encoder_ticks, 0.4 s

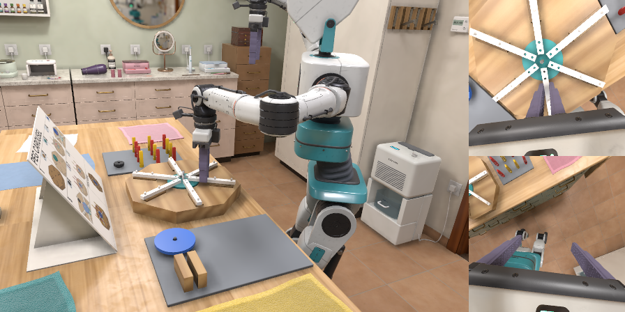R joints 153 38 -112 102 -39 101 -121, 329 -174 1250, 0 0 -100, 0 -100 0, 128. L joints 95 67 -98 114 91 -87 -130, 406 317 943, 0 1 -100, 6 -100 -1, 13. Torso joints 386. Base. Camera 158 1313 1442, 14 -91 -38, -98 -17 5
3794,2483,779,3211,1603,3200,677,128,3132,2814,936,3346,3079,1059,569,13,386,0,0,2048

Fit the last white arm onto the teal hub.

3792,2481,779,3207,1602,3199,675,128,3115,2813,930,3342,3066,1075,567,0,385,0,0,2048
